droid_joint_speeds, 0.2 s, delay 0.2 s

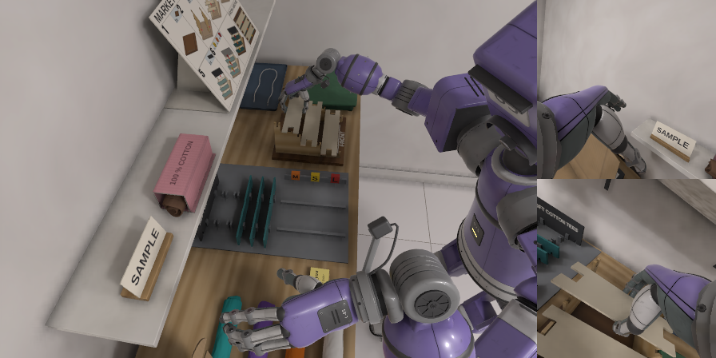R joints 13 57 33 76 64 -68 -17, 397 -628 155, 3 5 -100, 97 -24 2, 53, tips 15 12 124, 23 80 125, 6 80 125, -10 42 56. L joints 74 34 -13 126 24 -96 82, 551 206 518, 70 -46 -55, -68 -66 -31, 96, tips 15 12 123, 21 -106 124, 4 -106 125, -13 -107 122. Torso joints 486. Base. Camera 525 405 1026, -1 -63 -77, -100 7 -5

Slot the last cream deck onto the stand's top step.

[0.01, 0.00, 0.00, -0.02, 0.01, 0.00, -0.02, 0.60, 0.000, 0.000, 0.000, 0.000, 0.000, 0.000, 0.000, 0.000, 0.000, -0.003, 0.007, -0.002, 0.00, 0.00, 0.00, 0.00, 0.00, 0.00, 0.00, 0.00, 0.000, 0.000, 0.000, 0.000, 0.000, 0.000, 0.000, 0.000, 0.000, 0.000, 0.000, 0.000, 0.000, 0.000, 0.000, 0.00]
